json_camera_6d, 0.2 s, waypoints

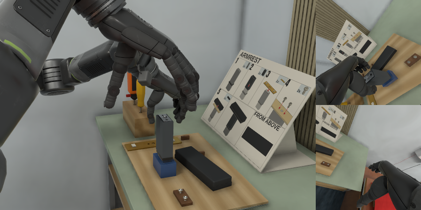R -13 -8 537, 0 94 34, 100 -2 8, 96, tips 15 -12 123, 21 106 124, 4 106 125, -13 107 122, -28 104 102. L 20 34 936, -9 84 54, -97 5 -25, 56, tips 15 -11 125, 21 -82 126, 4 -82 126, -13 -83 122, -28 -85 110. Camera 1236, 0 -94 -34
{"right": {"position": [-0.013, -0.008, 0.537], "rotation": [-0.081, -0.337, 0.938, 0.997, -0.023, 0.078], "gripper": 0.096, "thumb": [0.015, -0.012, 0.123], "index": [0.021, 0.106, 0.124], "middle": [0.004, 0.106, 0.125], "ring": [-0.013, 0.107, 0.122], "little": [-0.028, 0.104, 0.102]}, "left": {"position": [0.020, 0.034, 0.936], "rotation": [0.236, 0.543, -0.806, -0.967, 0.052, -0.248], "gripper": 0.056, "thumb": [0.015, -0.011, 0.125], "index": [0.021, -0.082, 0.126], "middle": [0.004, -0.082, 0.126], "ring": [-0.013, -0.083, 0.122], "little": [-0.028, -0.085, 0.110]}}

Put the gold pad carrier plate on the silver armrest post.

{"right": {"position": [-0.013, -0.007, 0.537], "rotation": [-0.081, -0.339, 0.937, 0.997, -0.023, 0.078], "gripper": 0.096, "thumb": [0.015, -0.012, 0.123], "index": [0.021, 0.106, 0.124], "middle": [0.004, 0.106, 0.125], "ring": [-0.013, 0.107, 0.122], "little": [-0.028, 0.104, 0.102]}, "left": {"position": [0.010, 0.007, 0.923], "rotation": [0.352, 0.517, -0.780, -0.929, 0.095, -0.356], "gripper": 0.057, "thumb": [0.015, -0.012, 0.125], "index": [0.021, -0.082, 0.126], "middle": [0.004, -0.083, 0.126], "ring": [-0.013, -0.083, 0.122], "little": [-0.027, -0.085, 0.110]}}
